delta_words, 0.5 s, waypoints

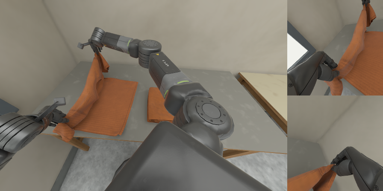R -333 341 695, -14 93 35, -62 -36 70, 0, tips 15 40 124, 22 52 126, 3 47 125, -13 46 122, -28 49 109. L -345 416 202, 10 97 22, 75 7 -65, 0, tips 14 -38 125, 21 -51 126, 4 -51 126, -12 -47 122, -27 -49 109. Base. Head -50 48. Camera 574, 3 76 65, 100 -3 0

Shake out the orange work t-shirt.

R right 11 down 72 near 4 tipnear 2 cw 2 tipright 2 open 1t504531485i497481491m502492496r500501500l500501500 L right 35 down 58 near 5 tipnear 3 ccw 3 tipright 1t505468485i498519491m501509495l499500500 B500500500
